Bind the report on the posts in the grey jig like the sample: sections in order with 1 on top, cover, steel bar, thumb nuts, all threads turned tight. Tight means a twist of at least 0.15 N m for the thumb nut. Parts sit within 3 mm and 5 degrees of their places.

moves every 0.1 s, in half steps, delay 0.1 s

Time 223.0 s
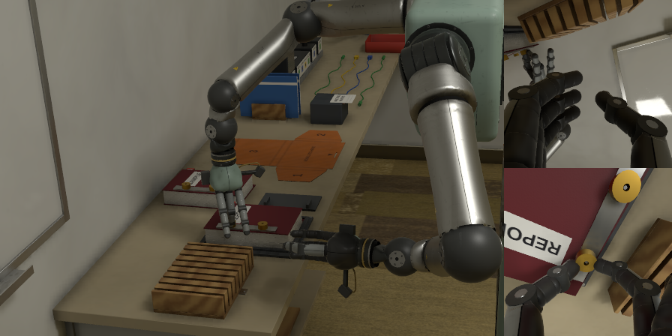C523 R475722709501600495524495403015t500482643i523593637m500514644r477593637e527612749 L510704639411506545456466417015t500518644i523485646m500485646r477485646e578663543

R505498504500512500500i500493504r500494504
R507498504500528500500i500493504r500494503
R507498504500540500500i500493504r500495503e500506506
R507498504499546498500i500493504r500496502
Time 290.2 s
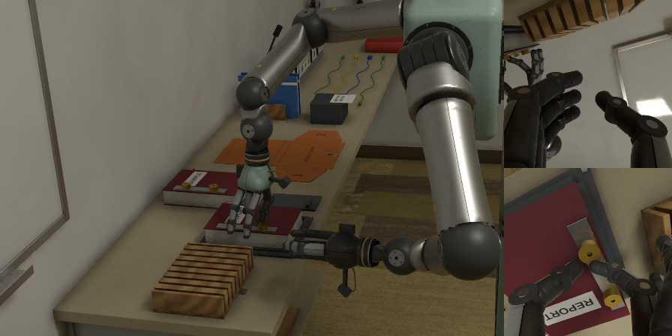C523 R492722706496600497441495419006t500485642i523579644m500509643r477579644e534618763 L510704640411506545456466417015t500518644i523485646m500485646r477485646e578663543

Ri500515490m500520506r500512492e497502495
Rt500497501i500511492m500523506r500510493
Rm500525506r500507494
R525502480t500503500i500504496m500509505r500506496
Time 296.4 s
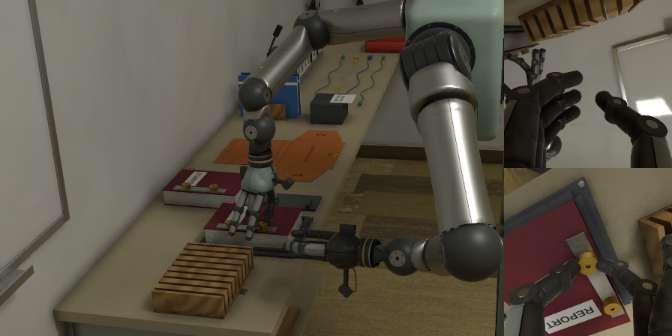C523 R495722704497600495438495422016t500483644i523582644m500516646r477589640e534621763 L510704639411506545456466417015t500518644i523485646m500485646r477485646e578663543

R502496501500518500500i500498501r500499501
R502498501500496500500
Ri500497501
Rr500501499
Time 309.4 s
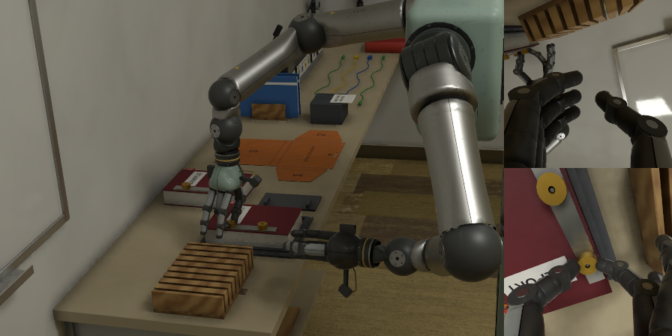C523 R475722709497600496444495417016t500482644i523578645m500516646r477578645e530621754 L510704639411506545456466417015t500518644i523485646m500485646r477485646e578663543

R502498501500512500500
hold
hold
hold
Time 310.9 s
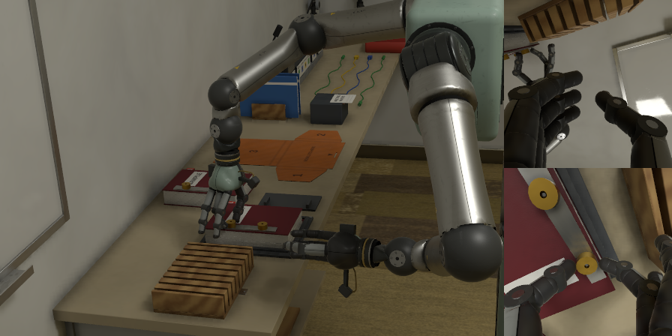C523 R475721709497600496438495422026t500477644i523578645m500521646r477578645e530621754 L510704639411506545456466417015t500518644i523485646m500485646r477485646e578663543

R503464503t500492501i500514492m500508500r500514492
R508444507t500489501i500514492m500511500r500517489
R520434510i500513491m500510501r500516489e508460529
R533430514i500510493m500506500r500512491e514440537
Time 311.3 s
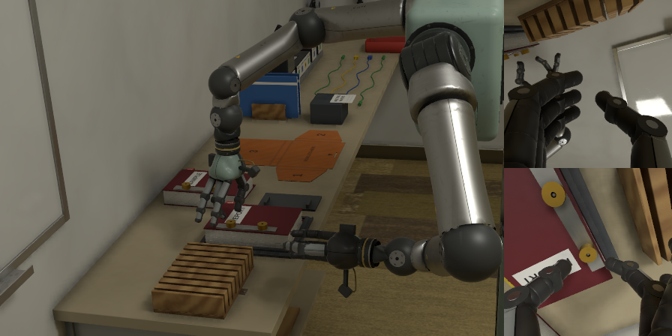C523 R476713710497600496438495422041t500470645i523591638m500528646r477592637e531618756 L510704639411506545456466417015t500518644i523485646m500485646r477485646e578663543

R546426520i500508494r500508494e515420542
R554422522500500500500t500498500e523412542
R556424523i500504497r500502498e529424544
R545442517i500504497e524452532
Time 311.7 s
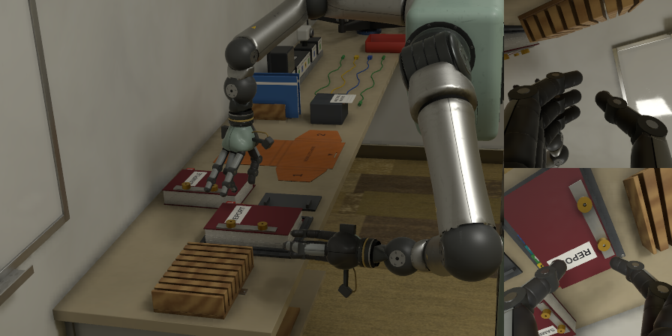C523 R486697714496600496438495422049t500466645i523599632m500533646r477602630e534602766 L510704639411506545456466417015t500518644i523485646m500485646r477485646e578663544

R521472508i500503498e511480514
R505494504e502494501
Re499500498
hold
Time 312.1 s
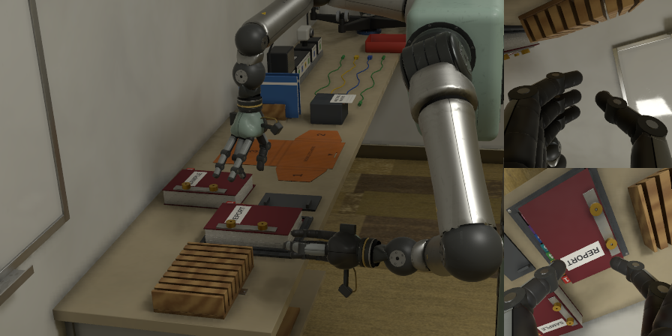C523 R490692716496600496437495422049t500466645i523603629m500533646r477602629e538595770 L510704639411506545456466417015t500518644i523485646m500485646r477485646e578663543

hold
hold
hold
hold
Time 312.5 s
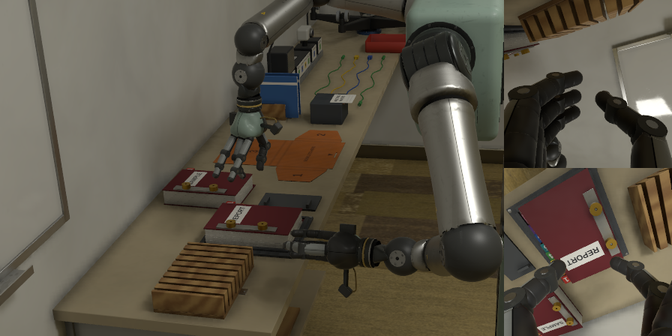C523 R490691716497600496437495422049t500466645i523603629m500533646r477602629e538595770 L510704639411506545456466417015t500518644i523485646m500485646r477485646e578663543

hold
hold
hold
hold
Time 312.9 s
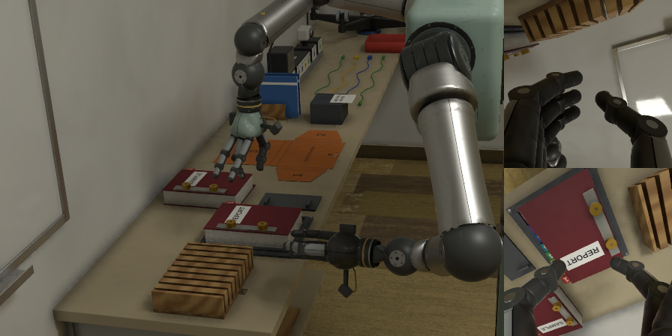C523 R490692716497600496437495422049t500466645i523603629m500533646r477602629e538595770 L510704639411506545456466417015t500518644i523485646m500485646r477485646e578663543

hold
hold
hold
hold
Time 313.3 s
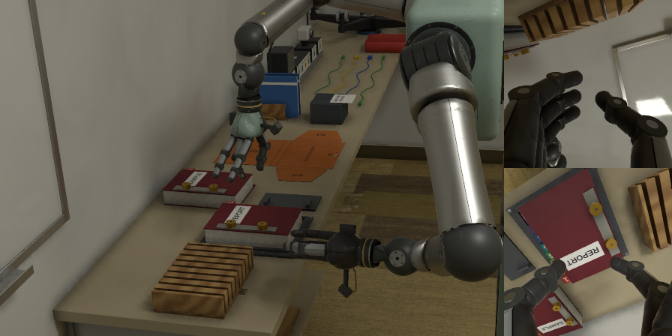C523 R490692716497600496437495422049t500466645i523603629m500533646r477602629e538595770 L510704639411506545456466417015t500518644i523485646m500485646r477485646e578663543

done
